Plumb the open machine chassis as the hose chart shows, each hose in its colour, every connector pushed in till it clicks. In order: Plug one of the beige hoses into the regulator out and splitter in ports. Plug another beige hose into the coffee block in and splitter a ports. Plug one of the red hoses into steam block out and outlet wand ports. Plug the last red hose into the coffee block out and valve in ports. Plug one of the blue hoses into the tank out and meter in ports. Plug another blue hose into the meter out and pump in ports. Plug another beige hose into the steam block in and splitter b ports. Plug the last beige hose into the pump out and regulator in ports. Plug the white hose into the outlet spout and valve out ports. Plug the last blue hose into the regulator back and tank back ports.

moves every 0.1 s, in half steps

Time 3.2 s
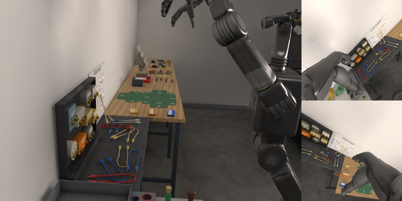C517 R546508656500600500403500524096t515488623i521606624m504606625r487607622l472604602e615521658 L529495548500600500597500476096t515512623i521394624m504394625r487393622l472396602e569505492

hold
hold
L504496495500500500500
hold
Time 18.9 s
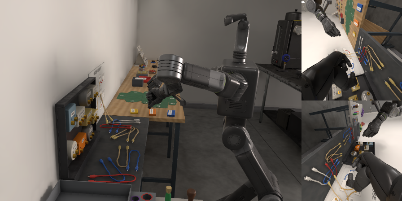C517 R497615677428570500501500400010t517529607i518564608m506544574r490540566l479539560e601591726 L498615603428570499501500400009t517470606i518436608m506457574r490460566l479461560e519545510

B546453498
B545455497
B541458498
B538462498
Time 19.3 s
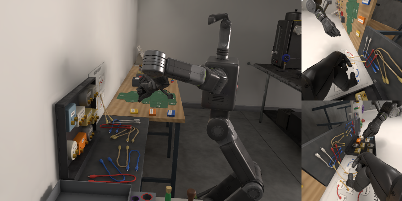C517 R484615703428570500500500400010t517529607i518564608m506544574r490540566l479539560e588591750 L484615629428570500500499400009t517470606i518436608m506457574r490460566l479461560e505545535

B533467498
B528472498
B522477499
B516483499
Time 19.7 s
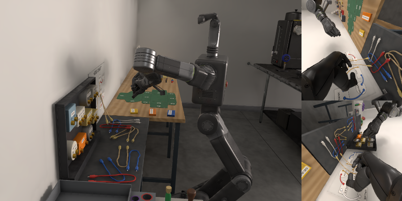C517 R475615719428570500499500400010t517529607i518564608m506544574r490540566l479539560e580591766 L475615645428570500500499400009t517470606i518436608m506457574r490460566l479461560e496545551

B510490499
hold
hold
hold
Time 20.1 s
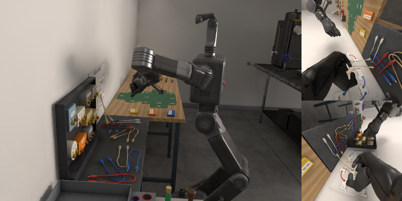C517 R474615722428570501499500400010t517529607i518564608m506544574r490540566l479539560e578591769 L473615648428570500499500400009t517470606i518436608m506457574r490460566l479461560e494545554

hold
hold
hold
hold
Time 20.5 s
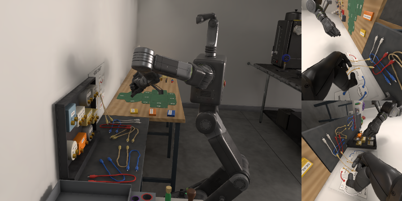C517 R474615722428570501499500400010t517529607i518564608m506544574r490540566l479539560e578591769 L473615648428570500499500400009t517470606i518436608m506457574r490460566l479461560e493545555

hold
hold
L489502514
L472506534503500502500
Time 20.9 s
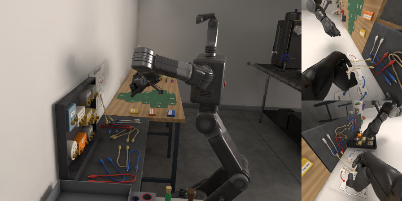C517 R474615722428570501499500400010t517529607i518564608m506544574r490540566l479539560e578591769 L472615649428569500499500400009t517470606i518436608m506457574r490460566l479461560e493545556

L455510554511500506500
L445512564522500511500
L444512566529500514500e477574525
L445512561532500517500e479582525
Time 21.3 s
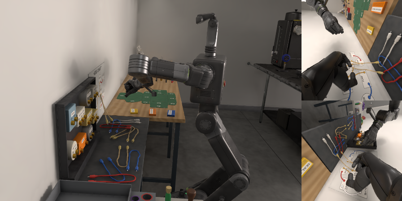C517 R474615722428570501499500400010t517529607i518564608m506544574r490540566l479539560e578591769 L462618662424565508499512401009t517470606i518436608m506457574r490460566l479461560e488555563

L448510556535498516500
L451510553535496516500
L452510551535496516500
L450512550534496518500e501590533
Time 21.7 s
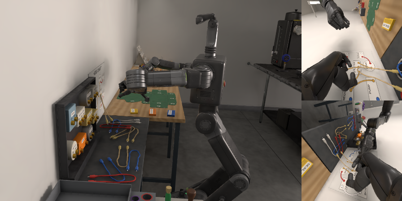C517 R474615722428570501499500400010t517529607i518564608m506544574r490540566l479539560e578592769 L451620674417553520499535406009t517470606i518436608m506457574r490460566l479461560e486573568

L446514550534494515500e505586536
L442514552534494515500e509584549
L436516552532494514500e512580558
L432516552528494513500e513566567
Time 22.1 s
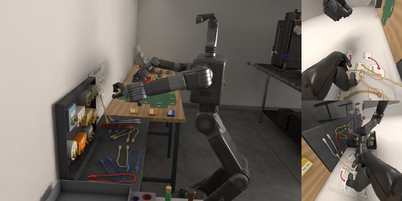C517 R474615722428570501499500400010t517529607i518564608m506544574r490540566l479539560e578591769 L438623686412539527499555417009t517470606i518436608m506457574r490460566l479461560e487590578

L437514541518496509500e511542563
L450510527
L472502511
hold
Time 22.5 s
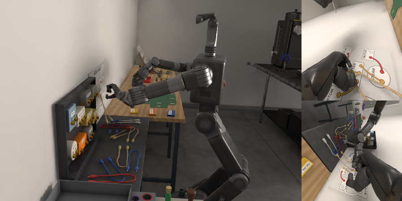C517 R474615722428570501499500400010t517529607i518564608m506544574r490540566l479539560e578591769 L427625692410533528498561421009t517470606i518436608m506457574r490460566l479461560e489596587

hold
hold
hold
L486508502508500499500
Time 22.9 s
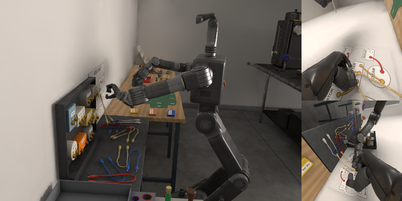C517 R474615722428570501499500400010t517529607i518564608m506544574r490540566l479539560e578591769 L427625692410533528498561421009t517470606i518436608m506457574r490460566l479461560e489596587

L471516506516500499500
L465516504521500498500
L467508501524500501500
L474502498522500501500
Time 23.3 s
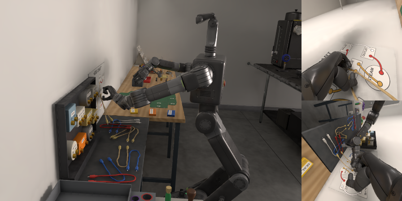C517 R474615722428570501499500400010t517529607i518564608m506544574r490540566l479539560e578591769 L421628694410530532498572430009t517470606i518436608m506457574r490460566l479461560e491601593

L478500499516500499500
L481496499
L485496496504500501500
L492496497
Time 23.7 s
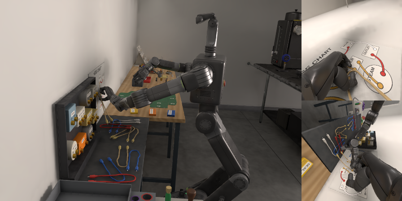C517 R474615722428570501499500400010t517529607i518564608m506544574r490540566l479539560e578591769 L417628694410527535498576436009t517470606i518436608m506457574r490460566l479461560e492602596

hold
hold
hold
Lt500495500i500504500
hold
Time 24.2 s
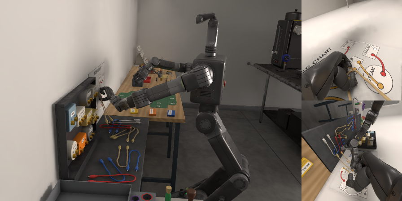C517 R474615722428570501499500400010t517529607i518564608m506544574r490540566l479539560e578591769 L417628694410527535498577436008t518470606i518437607m506457574r490460566l479461560e492602597

L496498495i501505500
Li501504500
Li501504501
Lt499498501i500504501
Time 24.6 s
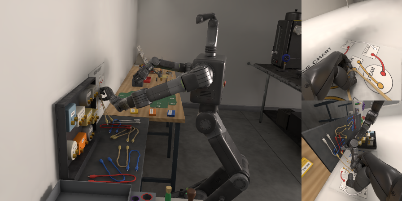C517 R474615722428570501499500400010t517529607i518564608m506544574r490540566l479539560e578591769 L416628694410527535498577436001t518465606i519442607m506457574r490460566l479461560e492602597

Lt500497501i500504501
Li500505500
Lt500497500i501505499
Lt500497500i501505499
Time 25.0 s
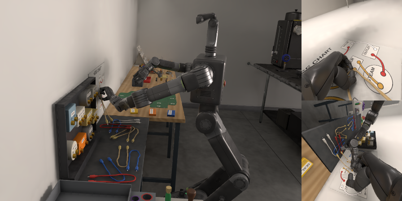C517 R474615722428570501499500400010t517529607i518564608m506544574r490540566l479539560e578591769 L417628694410527535498577436000t518463607i519446608m506457574r490460566l479461560e492602597

hold
Lt499497498i500504498
Lt500491495i501509494m500500497r500500497l500499498
Lt501485491i503514490l501500497
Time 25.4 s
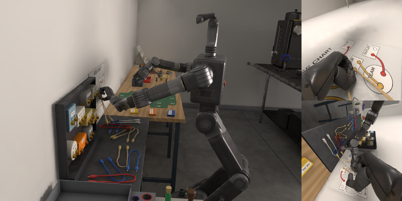C517 R474615722428570501499500400010t517529607i518564608m506544574r490540566l479539560e578591769 L417628694410527535498577436000t518463606i520448608m506457573r490460566l479461559e492602597

L501492496t501484491i502515490m500500497r500500497l501500497
L510486493m500500497r500500497l501499497
L521476485498498499500m500500497r500500497l501500497
L529468477496498495500t501485491i503514490m500500497r500500497l500500498
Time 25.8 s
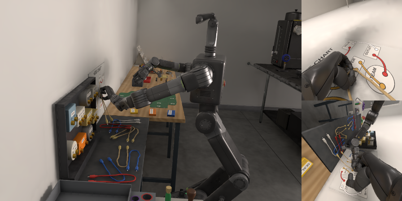C517 R474615722428570501499500400010t517529607i518564608m506544574r490540566l479539560e578591769 L418626693410528534499576435000t518462607i519448609m506457569r490460561l479460555e492602593

L534460471491496488500t501490494i502510493m500500497r500500497l500500498e486474442
L537458467487494480500t500492496i501508495m500500497l500500498e483460443
L537462467483492475500t500491495i502509494m500500497r500499497l500499498e483452450
L534468468485490474500t500492496i502508495m500500497e483448463
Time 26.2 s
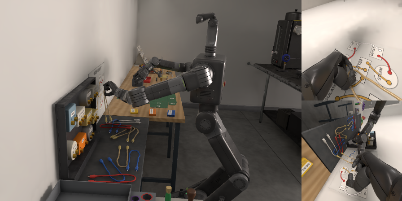C517 R474615722428570501499500400010t517529607i518564608m506544574r490540566l479539560e578591769 L425619686413541528511570430000t518462607i519448609m507456565r490460558l479460553e489595582

L530474473486490472500m500499498l500499499
L531476475488490469500t500490495i501510494r499499499l500499499
L531478478491488468500t500488493i500511493m500499499
L531480481494488468500t500487492i500512492r500498499l500499499
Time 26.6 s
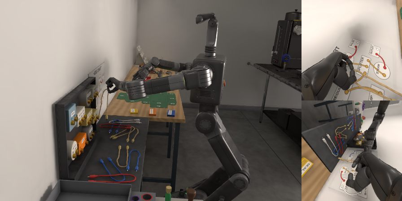C517 R474615722428570501499500400010t517529607i518564608m506544574r490540566l479539560e578591769 L432615681422560517530560426000t519463607i520448609m506455563r490459556l478459551e486584577

L531482481494488468500t501485491i502514490
L532480484497486468500t501487492i503512491r500499499
L532482487498486469500t501485491i503514490e495462504
L534484488500486470500t501486492i503513491e496466509
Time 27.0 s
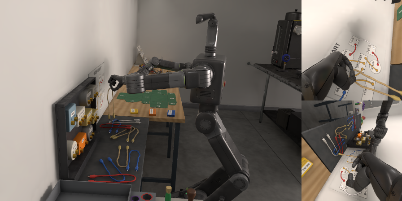C517 R474615722428570501499500400010t517529607i518564608m506544574r490540566l479539560e578591769 L439613678436576509549549428000t518463607i519448609m507455562r490457556l478458551e485577577

L537484487503486470500t501485491i503514490e497472508
L538484489504486471500t502484490i504515489
L538482489504484471500t502483489
L541482488507484470500
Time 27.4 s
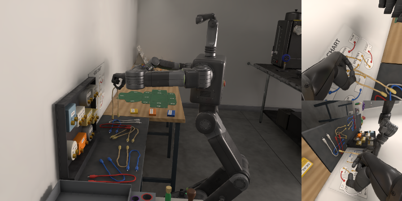C517 R474615722428570501499500400010t517529607i518564608m506544574r490540566l479539560e578592769 L447610676453588505565539435000t518463607i519448609m507455562r490457556l478458551e484572577

L546480489507484473500
L547482487508488479500
L546482489505492486500
L540486490
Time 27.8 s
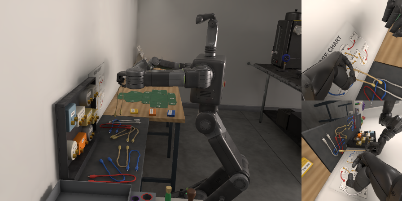C517 R474615722428570501499500400010t517529607i518564608m506544574r490540566l479539560e578591769 L456607674466594507576531443000t518462607i519448609m507455562r490457556l478458551e484571577

L529488494
Lt501485491i503514490
Lt501489494i502510493
Lt501491495i502508495
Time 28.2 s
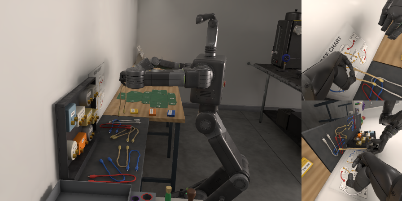C517 R474615722428570501499500400010t517529607i518564608m506544574r490540566l479539560e578592769 L460606674467594506577531443000t518463607i519448609m507455562r490457556l478458551e484571577

L502498497
L502498497t500491495e500492500
hold
hold
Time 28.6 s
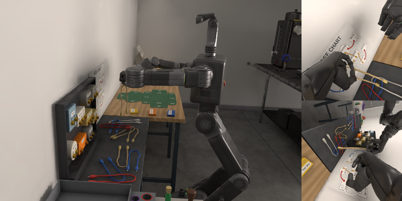C517 R474615722428570501499500400010t517529607i518564608m506544574r490540566l479539560e578591769 L460606674467594506577531443000t519463607i522448609m507455562r490457556l478458551e484570577

hold
hold
hold
hold
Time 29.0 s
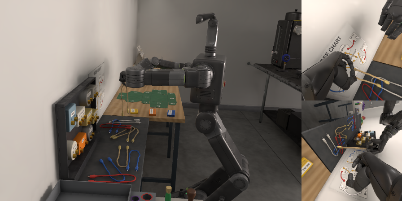C517 R474615722428570501499500400010t517529607i518564608m506544574r490540566l479539560e578591769 L460606674467594506577531443000t519463607i522448609m507455562r490457556l478458551e484570577

hold
hold
hold
hold
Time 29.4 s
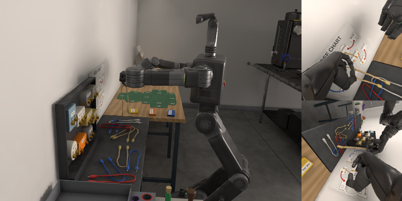C517 R474615722428570501499500400010t517529607i518564608m506544574r490540566l479539560e578591769 L460606674467594506577531443000t519463607i522448609m507455562r490457556l478458551e484570577

hold
hold
hold
B499504503
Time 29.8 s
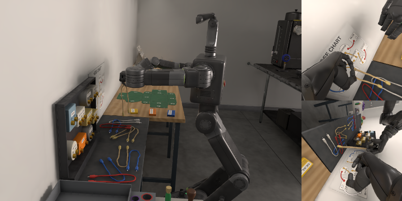C517 R474615722428570501499500400010t517529607i518564608m506544574r490540566l479539560e578591769 L460606674467594506577531443000t519463607i522448609m507455562r490457556l478458551e484570577

B496514509
B492526518
B487538527
B484548533
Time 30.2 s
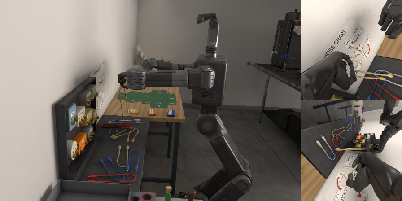C517 R470615707428570497504500400010t517529607i518564608m506543574r490540566l479539560e572591758 L459606657467594504579530447000t519463607i522448609m507455562r490457556l478458551e488570560

B482555537
B481557539
B481557540
B483552536
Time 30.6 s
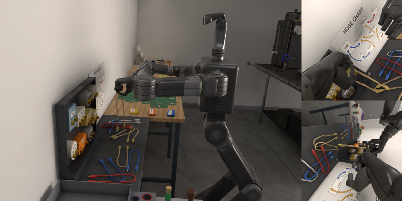C517 R465615665429570489516500401010t517529607i518564608m506543574r490540566l479539560e560591729 L459606614466594501585531457000t519463607i522448609m507455562r490457556l478458551e500570524

B485545532
B488536526
B492525518
B496512508
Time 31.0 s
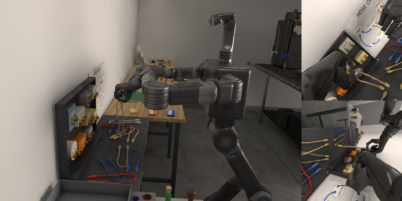C517 R464615637430570483524501403010t517529607i518564608m506543574r490540566l479539560e553591710 L463606587466594498588531464000t519463607i522448609m507455562r490457556l478458551e510570501

hold
L500500510498498499500
hold
hold
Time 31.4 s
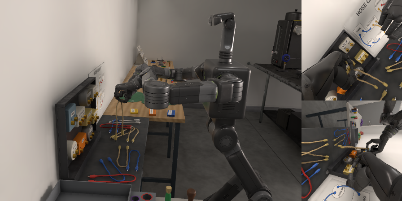C517 R464615639430570483524500403010t517529607i518564608m506543574r490540566l479539560e553591709 L463606588467594497589530465000t519463607i522448609m507455562r490457556l478458551e510570501

hold
hold
L502496497
hold
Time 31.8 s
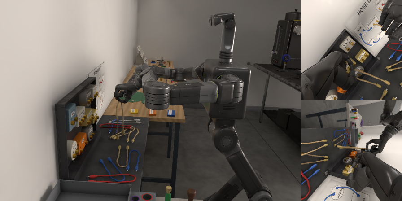C517 R464615637430570483524500403010t517529607i518564608m506543574r490540566l479539560e553591709 L463606587467594497589530465000t519463607i522448609m507455562r490457556l478458551e510570500

hold
hold
hold
hold
